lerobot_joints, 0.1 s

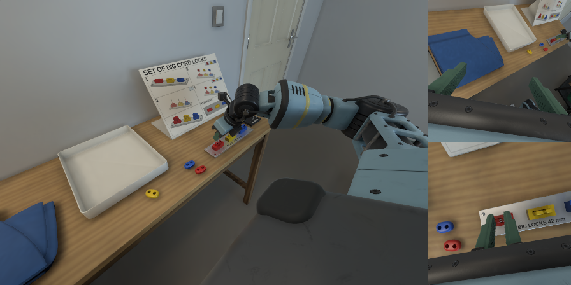R joints 87 79 -54 117 -114 70 39, 529 -420 848, 50 0 -87, 0 -100 0, 16. L joints 82 62 2 118 -77 96 12, 455 322 1090, 48 -59 -65, -65 -74 19, 110. Torso joints 315. Base. Head -46 40. Camera 202 -61 1225, 53 -55 -64, -72 -70 0
{"right_j1.pos": 86.9, "right_j2.pos": 79.3, "right_j3.pos": -53.6, "right_j4.pos": 117.4, "right_j5.pos": -113.7, "right_j6.pos": 69.7, "right_j7.pos": 38.8, "right_grip.pos": 15, "left_j1.pos": 81.6, "left_j2.pos": 62.0, "left_j3.pos": 2.1, "left_j4.pos": 118.4, "left_j5.pos": -76.7, "left_j6.pos": 95.9, "left_j7.pos": 11.6, "left_grip.pos": 100, "t1.pos": 315.2, "forward.pos": 0.0, "left.pos": 0.0, "turn_left.pos": 0.0, "pan.pos": -45.7, "tilt.pos": 40.1}

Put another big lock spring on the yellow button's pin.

{"right_j1.pos": 87.4, "right_j2.pos": 80.7, "right_j3.pos": -52.6, "right_j4.pos": 115.8, "right_j5.pos": -111.1, "right_j6.pos": 69.5, "right_j7.pos": 35.8, "right_grip.pos": 15, "left_j1.pos": 81.6, "left_j2.pos": 62.0, "left_j3.pos": 2.0, "left_j4.pos": 118.4, "left_j5.pos": -76.7, "left_j6.pos": 95.9, "left_j7.pos": 11.6, "left_grip.pos": 100, "t1.pos": 315.2, "forward.pos": 0.0, "left.pos": 0.0, "turn_left.pos": 0.0, "pan.pos": -45.7, "tilt.pos": 40.1}
